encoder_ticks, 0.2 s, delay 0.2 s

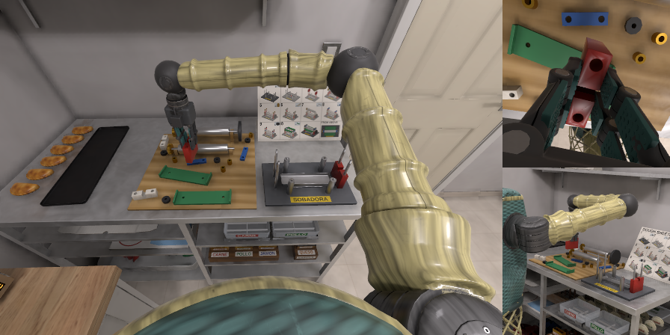R joints 104 27 80 96 -78 -85 92, 758 -3 1037, 0 0 -100, -42 -91 0, 22. Torso joints 648. Base. Head -19 45. Camera 128 -27 1498, 66 -23 -71, -32 -95 0
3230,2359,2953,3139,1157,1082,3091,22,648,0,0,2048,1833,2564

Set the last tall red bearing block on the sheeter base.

3270,2500,2960,3265,1179,1049,3051,12,648,0,0,2048,1833,2564
